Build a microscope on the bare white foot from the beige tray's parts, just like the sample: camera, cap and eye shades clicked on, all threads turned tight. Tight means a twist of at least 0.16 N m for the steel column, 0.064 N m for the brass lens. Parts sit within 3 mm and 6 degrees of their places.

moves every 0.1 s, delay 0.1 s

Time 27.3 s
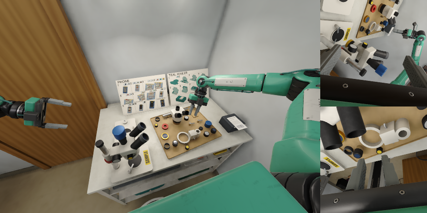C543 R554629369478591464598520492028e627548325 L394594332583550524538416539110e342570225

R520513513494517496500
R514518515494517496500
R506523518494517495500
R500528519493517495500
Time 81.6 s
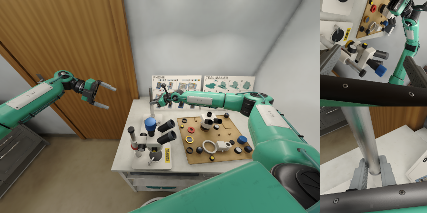C543 R482628399418549530536501593021e606580337 L436591360587550497549416525110e362572272

hold
hold
R501500498501500500500
R502503498501500499500
R502504498
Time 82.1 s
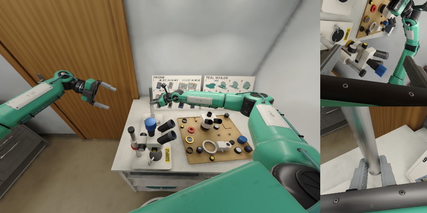C543 R482628399419549531536501593021e607580337 L436591360587550497549416525110e362572272

R501503498
R500504498
R500504498
hold
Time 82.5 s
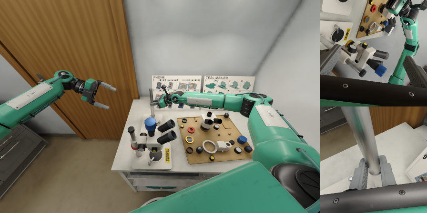C543 R483631399419550531536500593021e606581337 L436591360587550497549416525110e362572272

R500499498
hold
hold
R500500498
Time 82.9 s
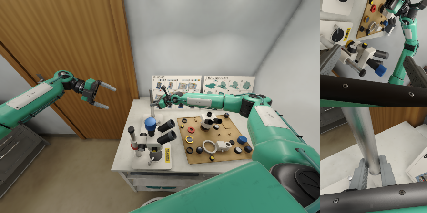C543 R483632399419550531536500593021e606581337 L436591360587550497549416525110e362572272

R500502498
hold
R500500498
hold
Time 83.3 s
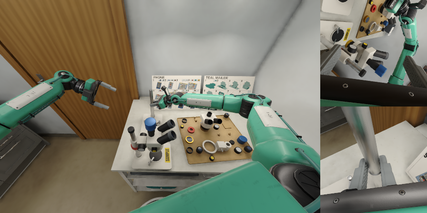C543 R483632399419550531536500593021e606582337 L436591360587550497549416525110e362572272

hold
R500498498
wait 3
R499499498500500500516
hold
hold
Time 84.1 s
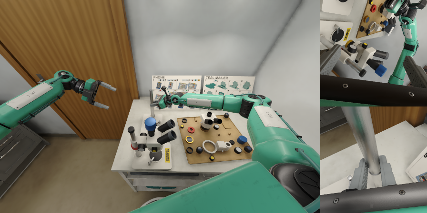C543 R483632399419550531536501593027e606582337 L436591360587550497549416525110e362572272

hold
R504497498
R511493494
R518489491
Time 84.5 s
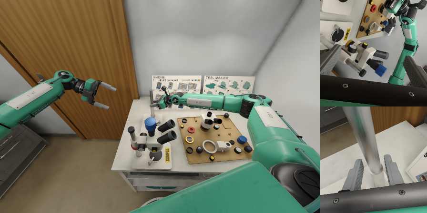C543 R484632399419550531536501593037e606582337 L436591361587550497549416525110e362572272

R523485489
R524484489
R522485490
R517488492
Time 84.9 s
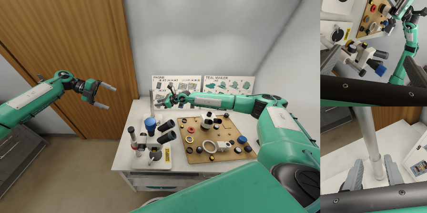C543 R493626395419550531536500593037e615579332 L436591361587550497549416525110e362572272

R509493495
hold
hold
hold
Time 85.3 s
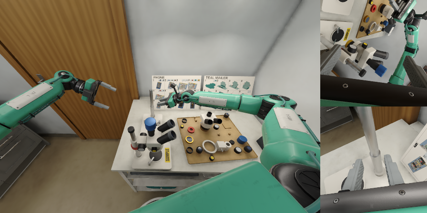C543 R497624394419550531536501593037e620577329 L436591361587550497549416525110e362572272

hold
hold
hold
R500500499
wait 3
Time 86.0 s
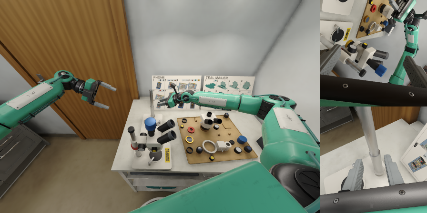C543 R497624394419550531536501593037e620578329 L436591361587550497549416525110e362572272

R506491496499500497500
R509484494498500494500
R503480497497499489500
R494481501496498485500
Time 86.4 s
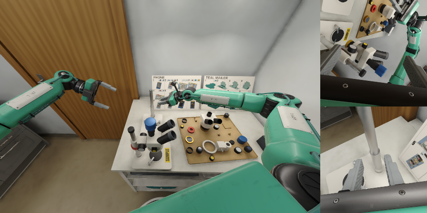C543 R499621393422556529535500593037e621575329 L436591361587550497549416525110e362572272

R489481504495499483500
R488482504494499482500e471474522
R489481503495499482500e469475521
R489480502495499483500e467478520
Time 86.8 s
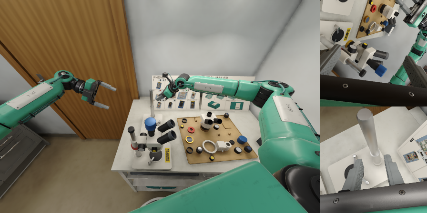C543 R495613394438575523533499594037e612565336 L436592361587550497549416525110e362572272

R489480502494499483500e463478519
R489480503494499483500
R489481503495498483500
R490481502494498483500
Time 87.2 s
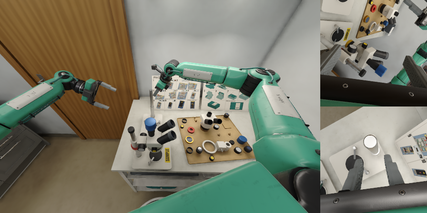C543 R490605396459590515531498595037e598555343 L436592361587550497549416525110e362572272

R490480502494498483500
R490479503494499483500
R491479502494499483500
R491481502494498484500
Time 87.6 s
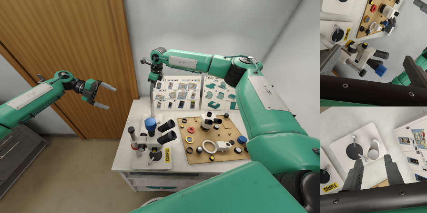C543 R486597398482598506528499596037e580546348 L436592360587550497549416525110e362572272

R493489501496498487500
R495498500497499491500
R499501500499500495500
R501500500500500498500
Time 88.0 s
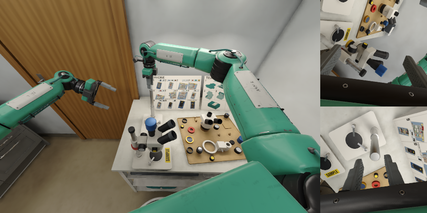C543 R483594398499600500526500597037e565541349 L436592360587550497549416525110e363572272

hold
hold
hold
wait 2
R502500499
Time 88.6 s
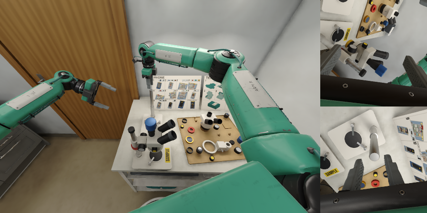C543 R483594399500600500526500597037e563541349 L436592360587550497549416525110e362572272

hold
hold
hold
R502507498
